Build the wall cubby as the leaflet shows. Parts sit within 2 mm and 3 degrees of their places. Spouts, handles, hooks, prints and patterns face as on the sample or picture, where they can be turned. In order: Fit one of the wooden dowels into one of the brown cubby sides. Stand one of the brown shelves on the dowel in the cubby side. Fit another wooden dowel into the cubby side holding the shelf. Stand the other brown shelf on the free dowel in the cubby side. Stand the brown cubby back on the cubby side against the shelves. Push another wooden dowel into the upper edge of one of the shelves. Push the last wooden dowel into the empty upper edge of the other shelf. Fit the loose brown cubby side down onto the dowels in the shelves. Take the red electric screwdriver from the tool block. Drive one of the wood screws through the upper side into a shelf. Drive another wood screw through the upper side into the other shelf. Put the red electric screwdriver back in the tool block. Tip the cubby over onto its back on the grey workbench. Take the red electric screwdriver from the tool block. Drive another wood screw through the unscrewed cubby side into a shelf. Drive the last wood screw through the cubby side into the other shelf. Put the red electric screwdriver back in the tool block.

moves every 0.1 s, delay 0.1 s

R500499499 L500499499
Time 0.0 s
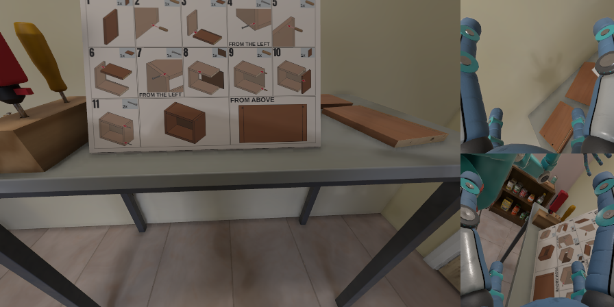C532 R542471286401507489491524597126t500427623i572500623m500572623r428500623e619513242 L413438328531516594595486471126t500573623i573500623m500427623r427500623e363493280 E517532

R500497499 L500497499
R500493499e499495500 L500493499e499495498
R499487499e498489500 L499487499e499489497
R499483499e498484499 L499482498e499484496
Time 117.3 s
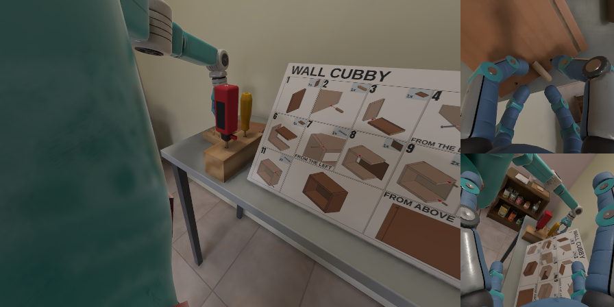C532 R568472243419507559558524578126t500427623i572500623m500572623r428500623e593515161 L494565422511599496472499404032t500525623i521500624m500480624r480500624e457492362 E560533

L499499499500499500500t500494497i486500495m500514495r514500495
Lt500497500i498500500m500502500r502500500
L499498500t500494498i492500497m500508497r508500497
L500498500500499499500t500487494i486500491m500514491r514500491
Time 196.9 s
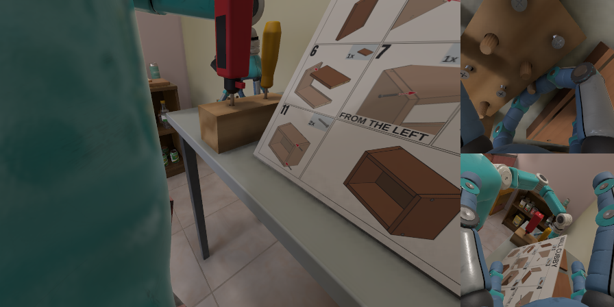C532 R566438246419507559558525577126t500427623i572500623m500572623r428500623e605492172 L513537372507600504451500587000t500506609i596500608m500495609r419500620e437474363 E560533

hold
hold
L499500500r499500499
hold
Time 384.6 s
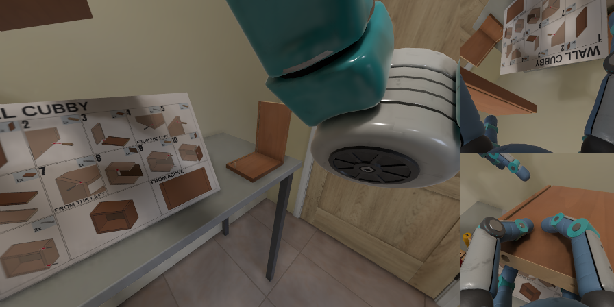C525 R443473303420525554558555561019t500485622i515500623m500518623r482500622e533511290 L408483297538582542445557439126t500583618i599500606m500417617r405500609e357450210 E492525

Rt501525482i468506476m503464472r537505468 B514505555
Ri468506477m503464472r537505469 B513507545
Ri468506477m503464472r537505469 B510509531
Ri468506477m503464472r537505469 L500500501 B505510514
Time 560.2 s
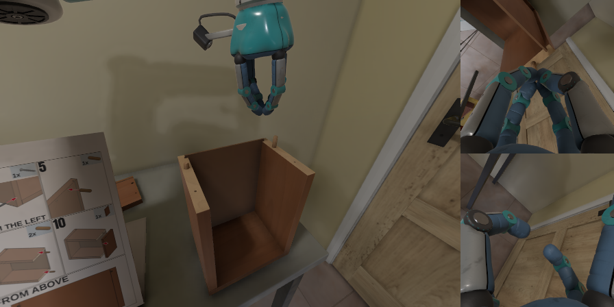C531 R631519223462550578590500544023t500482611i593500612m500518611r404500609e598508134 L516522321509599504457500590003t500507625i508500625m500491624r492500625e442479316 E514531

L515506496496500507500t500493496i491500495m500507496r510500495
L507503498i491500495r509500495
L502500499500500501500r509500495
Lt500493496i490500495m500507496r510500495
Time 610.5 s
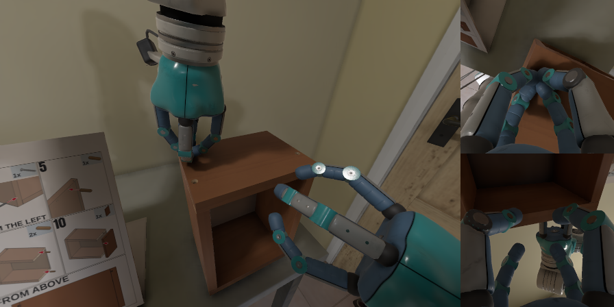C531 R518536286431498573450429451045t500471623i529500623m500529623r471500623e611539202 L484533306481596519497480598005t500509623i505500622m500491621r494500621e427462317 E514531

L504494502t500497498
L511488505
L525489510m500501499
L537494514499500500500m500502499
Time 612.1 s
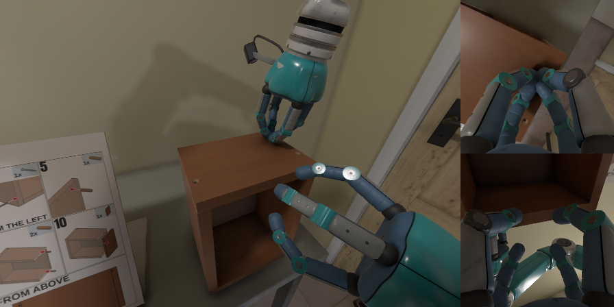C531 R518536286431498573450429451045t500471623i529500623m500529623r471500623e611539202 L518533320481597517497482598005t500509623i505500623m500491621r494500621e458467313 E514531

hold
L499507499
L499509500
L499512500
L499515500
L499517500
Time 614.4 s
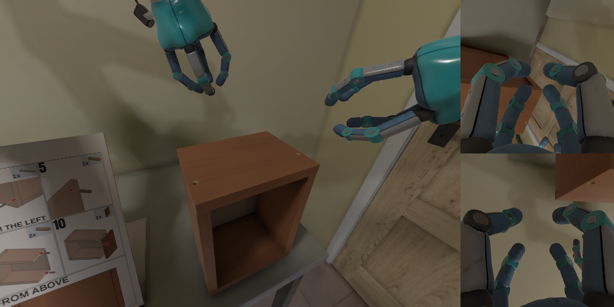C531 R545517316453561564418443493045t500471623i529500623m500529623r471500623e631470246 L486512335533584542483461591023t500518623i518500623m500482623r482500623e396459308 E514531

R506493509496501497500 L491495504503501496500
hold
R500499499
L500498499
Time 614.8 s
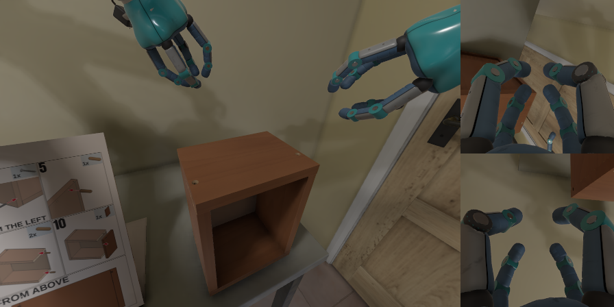C531 R547516319455564562416445496045t500471623i529500623m500529623r471500623e630466248 L483511336537582544483459590023t500518623i518500623m500482623r482500623e392460306 E514531

hold
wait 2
R499499498 L500499499
hold
hold
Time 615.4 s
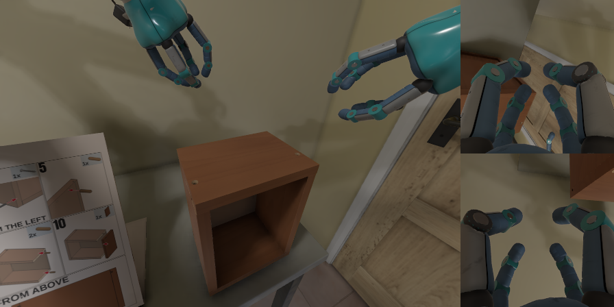C531 R546516318455564562416445496045t500471623i529500623m500529623r471500623e630466248 L483511336536582544483459590023t500518623i518500623m500482623r482500623e392460306 E514531

hold
B499500504
B498500514
B495500530
L498498498 B492500546
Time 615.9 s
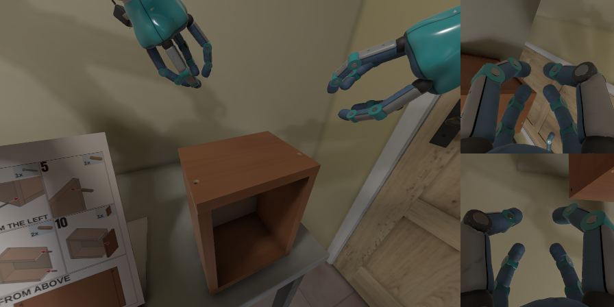C531 R546516318455564562416445496045t500471623i529500623m500529623r471500623e629466249 L483511336536582544483460590023t500518623i518500623m500482623r482500623e391460304 E514531

R498498498 B491502557
L498499499500499500500 B490504565
R500499502 B488505573
B488506579
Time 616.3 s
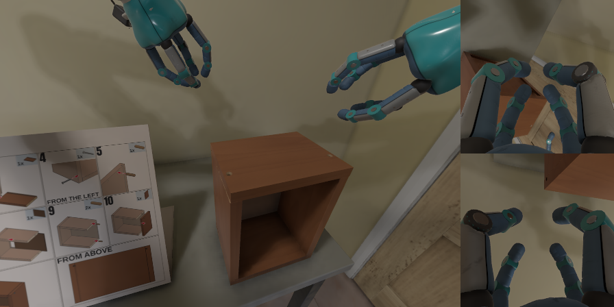C531 R546516319455564562416445496045t500471623i529500623m500529623r471500623e629466250 L483511336536582544482460590023t500518623i518500623m500482623r482500623e390460303 E514531

R499498499 B489508579
B490511573
B490512563
B491514549
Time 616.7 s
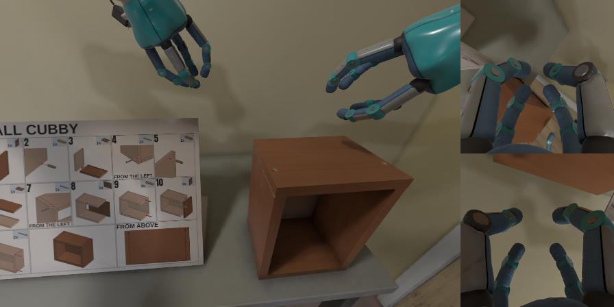C531 R546516319455564562416445496045t500471623i529500623m500529623r471500623e629466250 L483511336536582544482459590023t500518623i518500623m500482623r482500623e391460304 E514531

R501499498 B493516532
L501498499 B493518516
R501499500 B483519504
B467519503
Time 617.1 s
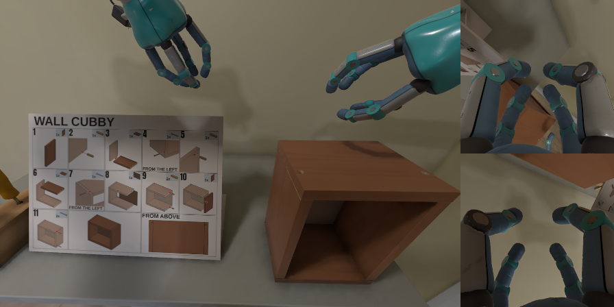C531 R546516319455564562416445496045t500471623i529500623m500529623r471500623e630466244 L483511336536582544482460590023t500518623i518500623m500482623r482500623e393459306 E514531

B453515518
B449513525
B453513525
B463512524
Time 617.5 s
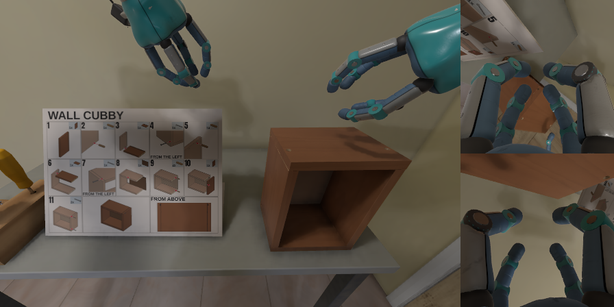C531 R546515318455564562416446495045t500471623i529500623m500529623r471500623e630467247 L483510336536582545482459589023t500518623i518500623m500482623r482500623e392460306 E514531

B479512524
hold
hold
R501499500 L501500500
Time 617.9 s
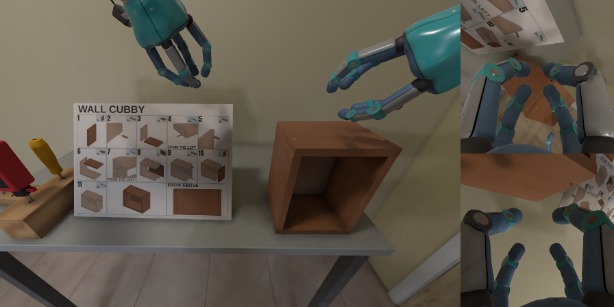C531 R546516319455564562416445496045t500471623i529500623m500529623r471500623e630466247 L483511336536582544482460590023t500518623i518500623m500482623r482500623e392460306 E514531

L502498497500501500500
hold
hold
hold
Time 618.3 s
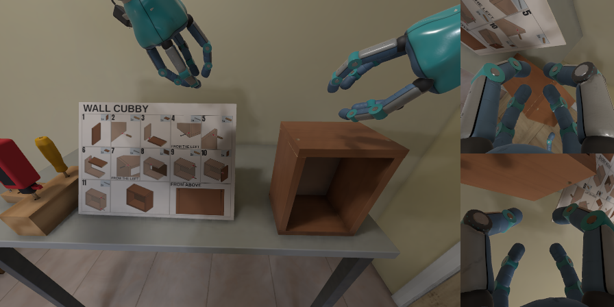C531 R546516318455564562416445496045t500471623i529500623m500529623r471500623e630466248 L483511336536582544482460590023t500518623i518500623m500482623r482500623e392460306 E514531

hold
hold
B500500500 E501500
E514499
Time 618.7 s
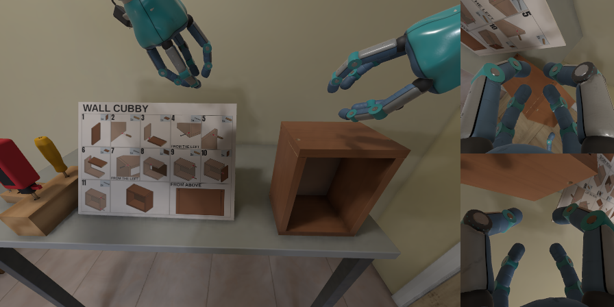C531 R547516318455564562416445496045t500471623i529500623m500529623r471500623e630466248 L483511336536582544483460590023t500518623i518500623m500482623r482500623e392460307 E514531

E540499
E574498
E604497
E622496
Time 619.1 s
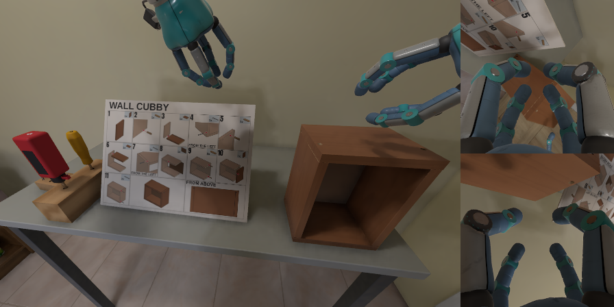C531 R563516308468564570417445512045t500471623i529500623m500529623r471500623e631466222 L504511337544582536500460592023t500518623i518500623m500482623r482500623e409460326 E525531

E622496
E606497
E574498
hold
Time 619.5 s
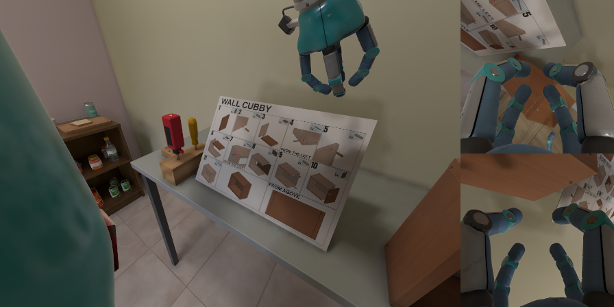C530 R592516268505564576433445550045t500471623i529500623m500529623r471500623e611467160 L555511322556582510544460580023t500518623i518500623m500482623r482500623e466460357 E554530

hold
hold
hold
hold
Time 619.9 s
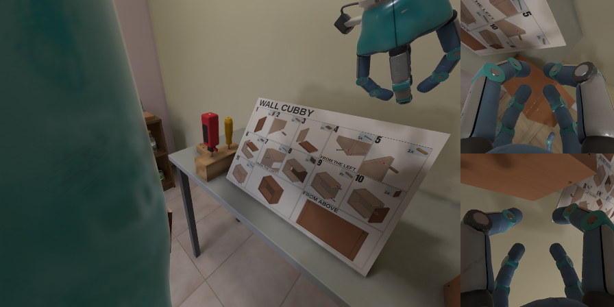C530 R595516259512564576438445556045t500471623i529500623m500529623r471500623e603467150 L563511316557582505551460576023t500518623i518500623m500482623r482500623e478460360 E559530

hold
hold
L491501507499496501500t500509500i508500500m500492500r492500500
L481503514497491503500t500517500i517500500m500483500r483500500
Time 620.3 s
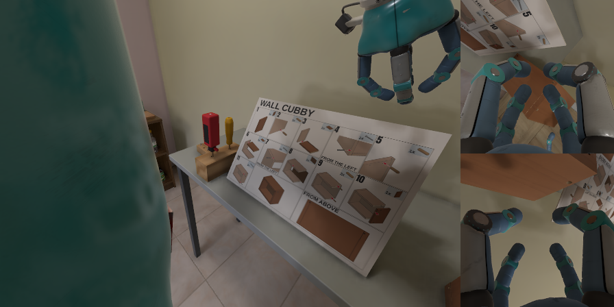C530 R595516259512564576438445556045t500471623i529500623m500529623r471500623e603467150 L562512317556583506550460577025t500519623i519500623m500481623r481500623e476460360 E560530

L473505521495487504500t500520500i520500500m500480500r480500500
L469506525494485505500
L467507527494484505500
L467508527494483506500
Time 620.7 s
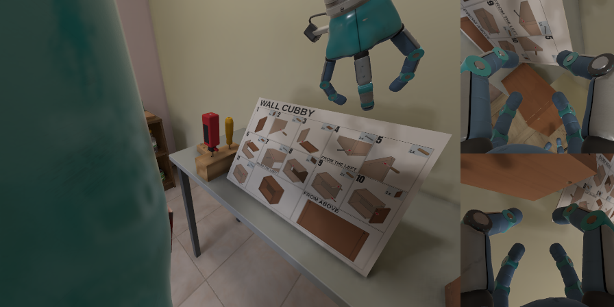C530 R595516259512564576438445556045t500471623i529500623m500529623r471500623e604467150 L551514326550586510537469588062t500538623i537500624m500463623r463500623e464459362 E560530

L466508527494483506500
L467507527495483505500
L467507527495483505500
L467507527494484506500
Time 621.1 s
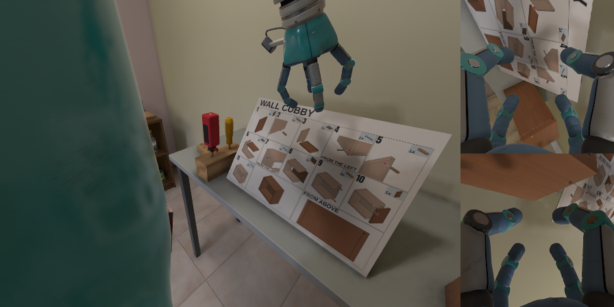C530 R595516259512564576438445556045t500471623i529500623m500529623r471500623e604467150 L535519340538591514512480597065t500539623i539500623m500461623r461500623e450458362 E560530

L467508527494484506500
L467507527494484506500
L467507527494483506500
L467507527495483505500
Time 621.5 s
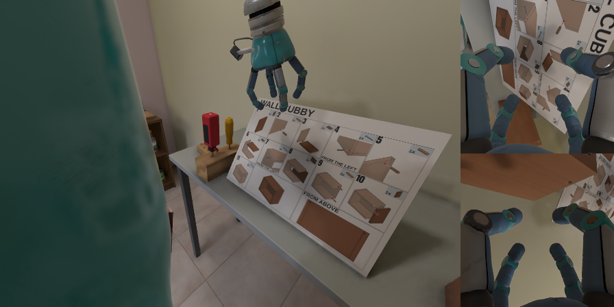C530 R595516259512564576438445556045t500471623i529500623m500529623r471500623e604467150 L522522350528595513492488599065t500539623i539500623m500461623r461500623e437455359 E560530

L467508528495483505500
L467508528494484506500
L466507528494484506500
L466507527495483505500
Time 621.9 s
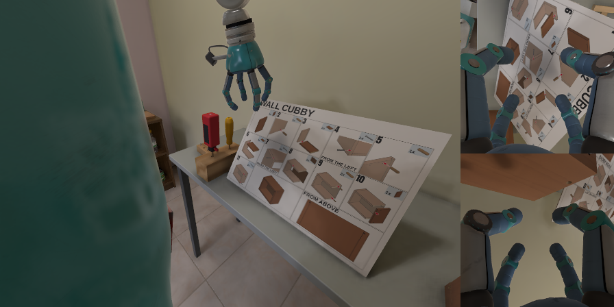C530 R595516259512564576438445556045t500471623i529500623m500529623r471500623e604467150 L506526364515598510466496594065t500539623i539500623m500461623r461500623e428453356 E560530

L467507527495483505500
L467507527494484506500
L467508527494484506500
L469507526495485505500
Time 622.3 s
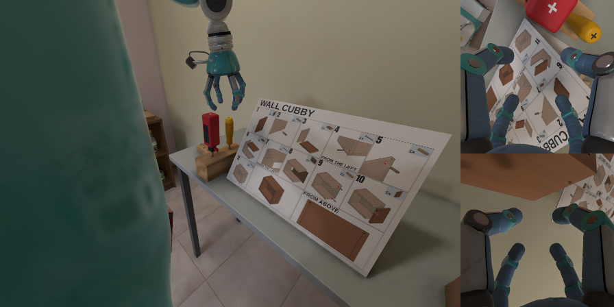C530 R595516259512564576438445556045t500471623i529500623m500529623r471500623e604467150 L492530376505600504443499582065t500539623i539500623m500461623r461500623e424452354 E560530

L475505521496487504500
L482503514497491503500
L490502507499495502500
hold
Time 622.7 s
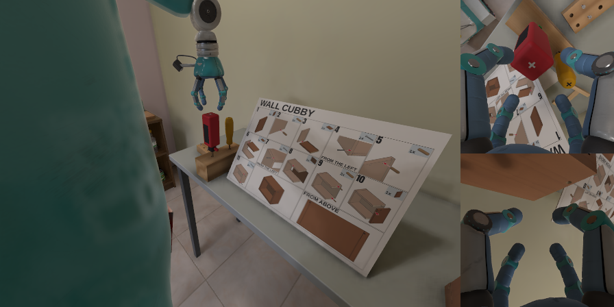C530 R595516259512564576438445556045t500471623i529500623m500529623r471500623e604467150 L484532382500600500432500574065t500539623i539500623m500461623r461500623e423452353 E560530

L500499500500500500500
hold
hold
hold
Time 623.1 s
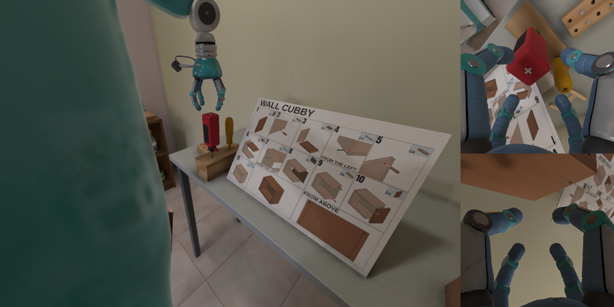C530 R595516259512564576438445556045t500471623i529500623m500529623r471500623e604467150 L484532383500600500432500573065t500539623i539500623m500461623r461500623e423452353 E560530

hold
hold
L500499500
hold
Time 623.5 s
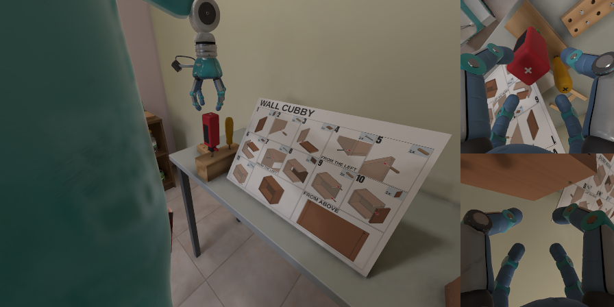C530 R595516259512564576438445556045t500471623i529500623m500529623r471500623e604467150 L484532383500600500432500573065t500539623i539500623m500461623r461500623e423452353 E560530

hold
hold
L501507494500500501500
L501516489500501502500
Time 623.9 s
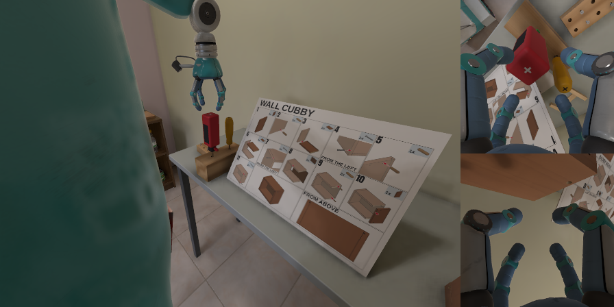C530 R595516259512564576438445556045t500471623i529500623m500529623r471500623e604467150 L484534382499600500432500573065t500539623i539500623m500461623r461500623e423453354 E560530

L500521492
L499523497
L499525499
L499526500
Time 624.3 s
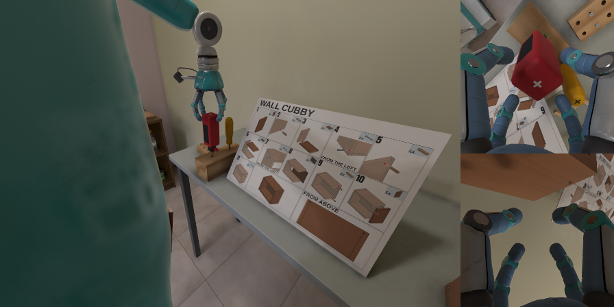C530 R595516259512564576438445556045t500471623i529500623m500529623r471500623e604467150 L484543380498600500433499574065t500539623i539500623m500461623r461500623e426456356 E560530

L499525500e511507506
L499524500e511508506
L500521500
L498518499
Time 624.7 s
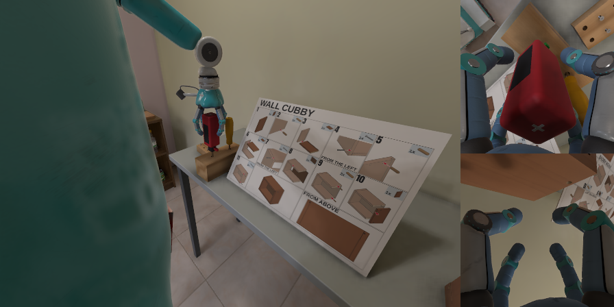C530 R595516259512564576438445556045t500471623i529500623m500529623r471500623e603467150 L484554380498600500433499574065t500539623i539500623m500461623r461500623e430460358 E560530

L499510500
hold
hold
L499499499
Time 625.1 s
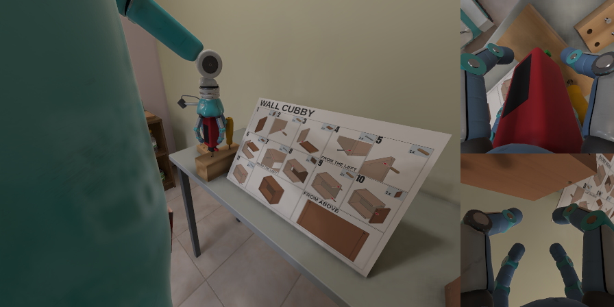C530 R595516259512564576438445556045t500471623i529500623m500529623r471500623e604467150 L484558380498600500433499574065t500539623i539500623m500461623r461500623e431461359 E560530

hold
hold
hold
L499499500
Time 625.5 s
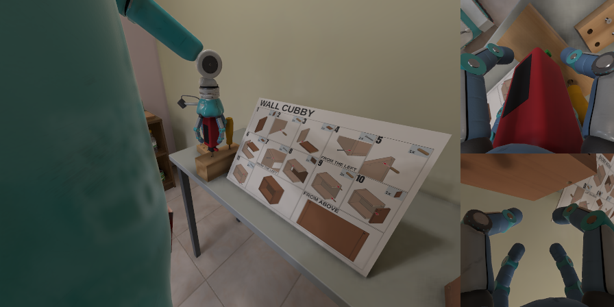C530 R595516259512564576438445556045t500471623i529500623m500529623r471500623e604467150 L484558380498600500433499574065t500539623i539500623m500461623r461500623e431461359 E560530

hold
hold
hold
Lt500495500i495500500m500505500r505500500
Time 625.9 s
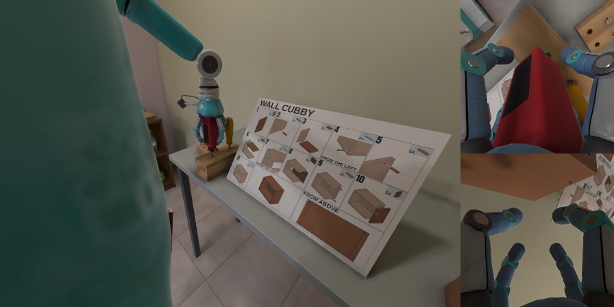C530 R595516259512564576438445556045t500471623i529500623m500529623r471500623e604467150 L484558380498600500433499574065t500539623i539500623m500461623r461500623e431461359 E560530

hold
Lt500495500i495500500m500505500r505500500
Lt500495500i494500500m500505500r505500500
Lt500495500i494500500m500505500r505500500
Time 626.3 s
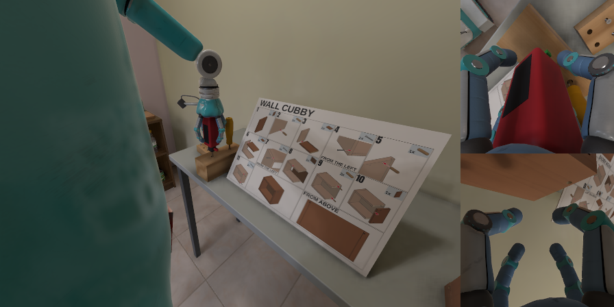C530 R595516259512564576438445556045t500471623i529500623m500529623r471500623e604467150 L484558380498600500433499574055t500534623i534500624m500466623r466500623e431461359 E560530

Lt500495500i494500500m500505500r505500500
Lt500495500i494500500m500505500r505500500
Lt500495500i494500500m500505500r505500500
Lt500495500i494500500m500505500r505500500
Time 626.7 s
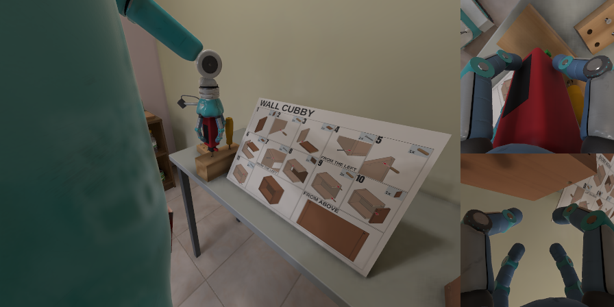C530 R595516259512564576438445556045t500471623i529500623m500529623r471500623e604467150 L484558380498600500433499574044t500528623i528500624m500471623r471500623e431461359 E560530

Lt500500501i494500500m500505500r505500500
Lt500501500i499500499m500505500r505500500
Lt500494498i491500497m500508498r508500498
Lt500482492i475500488m500522489r523500489
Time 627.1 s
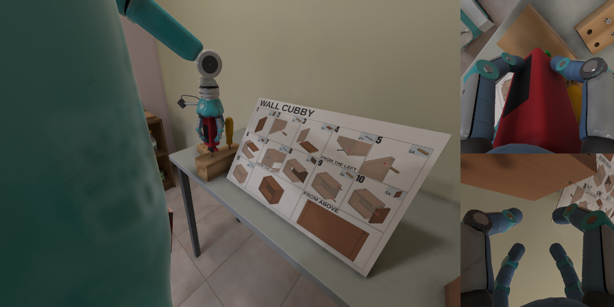C530 R595516259512564576438445556045t500471623i529500623m500529623r471500623e604467150 L484558380498600500433499574040t500528624i526500624m500474624r474500624e431461359 E560530

Lt500473486i463500477m500534479r534500479
Lt500478490i469500483m500528484r529500484
Lt500479490
hold
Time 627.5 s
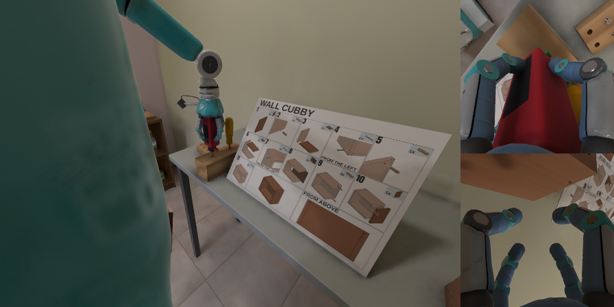C530 R595516259512564576438445556045t500471623i529500623m500529623r471500623e604467150 L484558380498600500433499574036t500525623i524500623m500476623r475500623e431461359 E560530

hold
L499488499
L500476499
L500467500t500477488i467500480m500531482r531500482
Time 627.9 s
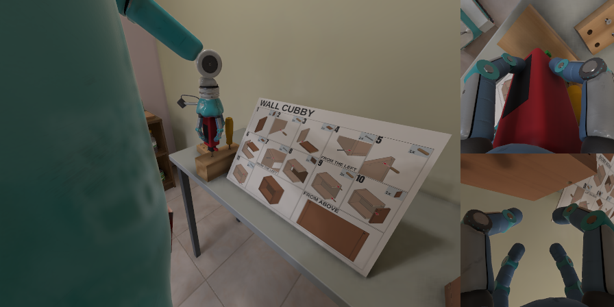C530 R595516259512564576438445556045t500471623i529500623m500529623r471500623e603467150 L484555379498600500433499574036t500525623i524500623m500476623r475500623e429459357 E560530

L500464500t500474486i464500476m500534478r535500478
L500464501500499500500t500472484i461500473m500537475r537500475
L499467505500498500500
L494481518500492500500
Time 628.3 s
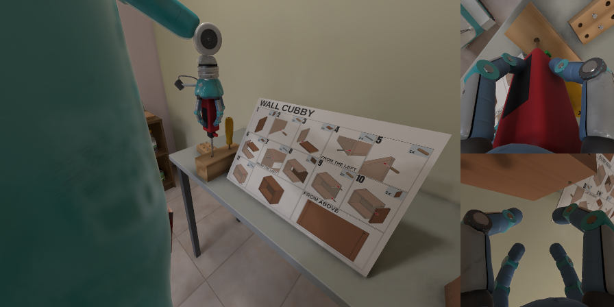C530 R595516259512564576438445556045t500471623i529500623m500529623r471500623e604467150 L484541380498600500432499573035t500525623i524500623m500476623r475500623e425454355 E560530

L488495531500486499500
L486504538500484499500
L485507540500484499500
L486507539500484499500
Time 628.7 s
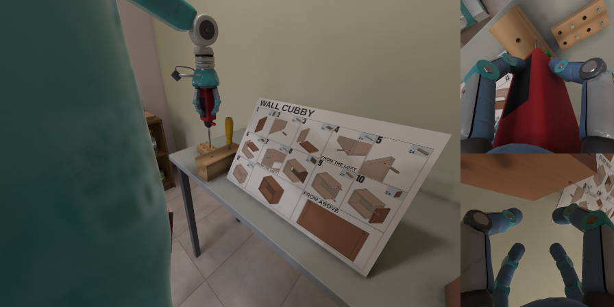C530 R595516259512564576438445556045t500471623i529500623m500529623r471500623e604467150 L480540394499600499419500559035t500525623i524500623m500476623r475500623e427456356 E560530

L487506536501484499500
L490504529501488499500
L492502520501491500500
L495500510
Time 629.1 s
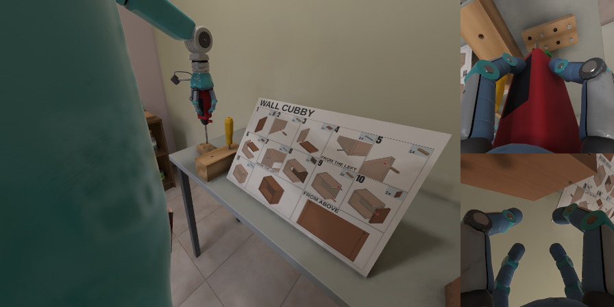C530 R595516259512564576438445556045t500471623i529500623m500529623r471500623e604467150 L475544408501600500409501541035t500525623i524500623m500476623r475500623e431461359 E560530

hold
L499497499500500500500
L500497499
hold
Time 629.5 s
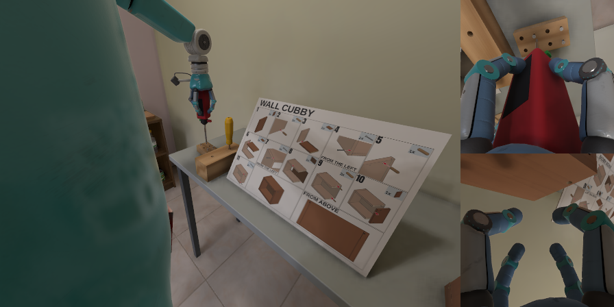C530 R595516259512564576438445556045t500471623i529500623m500529623r471500623e604467150 L474544410500600500408500538035t500525623i524500623m500476623r475500623e432461359 E560530

L500499499
L501504497
L501510495
L501511496
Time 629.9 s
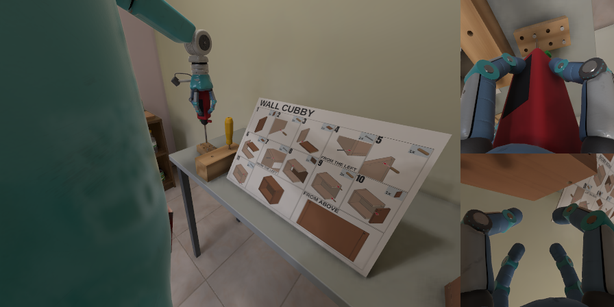C530 R595516259512564576438445556045t500471623i529500623m500529623r471500623e604467150 L475546409500600500408500538035t500525623i524500623m500476623r475500623e432462359 E560530

L500509498i461501473r537501474
L500508499
L500506500e504501501
L500504499i461501473r537501475e504500501
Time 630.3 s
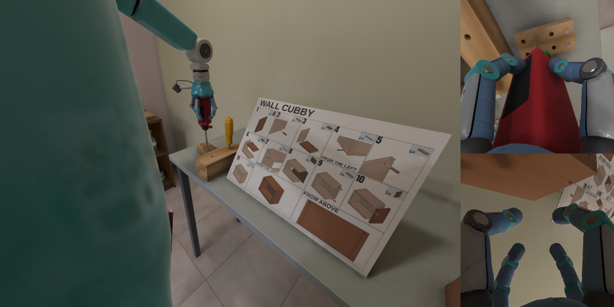C530 R595516259512564576438445556045t500471623i529500623m500529623r471500623e604467150 L475550409500600500408500538035t500525623i524500623m500476623r475500622e433463360 E560530

hold
hold
hold
L499502499
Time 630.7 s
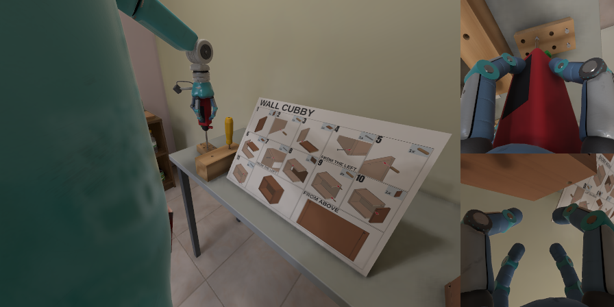C530 R595516259512564576438445556045t500471623i529500623m500529623r471500623e604467150 L475550409500600500408500538035t500525623i524500623m500476623r475500623e434463360 E560530

L499503500i461501473r537501475
L499504500i461501473r537501475
L499505499i461501473r537501475
Li461501473r537501475
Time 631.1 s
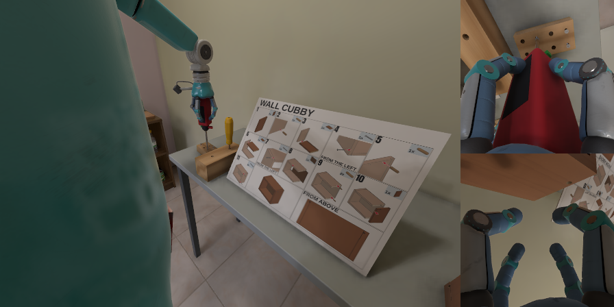C530 R595516259512564576438445556045t500471623i529500623m500529623r471500623e604467150 L475550409500600500408500538035t500525623i524500623m500476623r475500622e434463360 E560530

Li461501473r537501475
Li461501473m501537475r537501475
Li461501473m501537475r537501475
Li461502473m501537475r537502475
